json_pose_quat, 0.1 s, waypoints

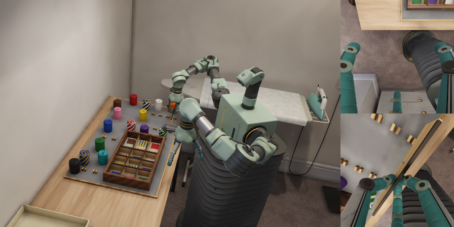R 211 -460 918, 0 1 -100, -87 50 0, 0, tips 0 -11 146, 4 4 146, -5 4 145. L 422 164 1126, 0 0 -100, 0 -100 0, 142, tips 0 82 147, 71 -41 147, -71 -41 147. Base. Camera 900 1118 2014, -32 -78 -54, -94 32 10
{"right": {"position": [0.211, -0.460, 0.918], "rotation": [0.002, -0.501, 0.865, 0.002], "gripper": 0.000, "thumb": [0.000, -0.011, 0.146], "index": [0.004, 0.004, 0.146], "middle": [-0.005, 0.004, 0.145]}, "left": {"position": [0.422, 0.164, 1.126], "rotation": [0.002, -1.000, -0.001, 0.000], "gripper": 0.142, "thumb": [0.000, 0.082, 0.147], "index": [0.071, -0.041, 0.147], "middle": [-0.071, -0.041, 0.147]}, "base": [0.000, 0.000, 0.000]}

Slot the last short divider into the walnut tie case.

{"right": {"position": [0.258, -0.444, 0.954], "rotation": [0.002, -0.597, 0.802, 0.003], "gripper": 0.032, "thumb": [0.000, 0.016, 0.128], "index": [-0.025, -0.015, 0.116], "middle": [0.024, -0.014, 0.117]}, "left": {"position": [0.422, 0.165, 1.126], "rotation": [0.002, -1.000, -0.001, -0.001]}}
